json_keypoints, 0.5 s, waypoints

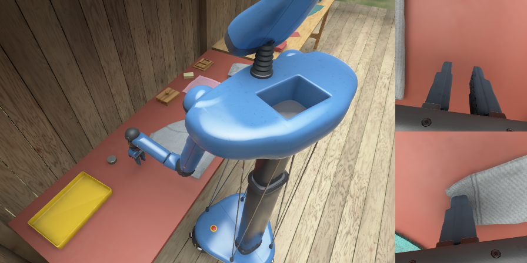R 550 -215 815, 0 0 -100, 25 97 0, 0. L 424 428 892, 0 0 -100, -44 90 0, 27. Base. Camera -513 572 2055, 60 -34 -73, -52 -85 -3
{"right": {"points": [549.3, -215.2, 935.1, 547.1, -225.1, 815.1, 552.1, -205.7, 815.1]}, "left": {"points": [423.9, 428.1, 1012.0, 413.6, 448.7, 892.0, 434.0, 406.8, 892.1]}, "base": [0.0, 0.0, 0.000]}

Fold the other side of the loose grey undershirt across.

{"right": {"points": [550.4, -214.5, 942.0, 544.7, -234.2, 821.9, 555.4, -193.2, 822.2]}, "left": {"points": [424.8, 428.0, 1011.8, 414.3, 448.5, 891.8, 434.7, 406.7, 891.8]}}
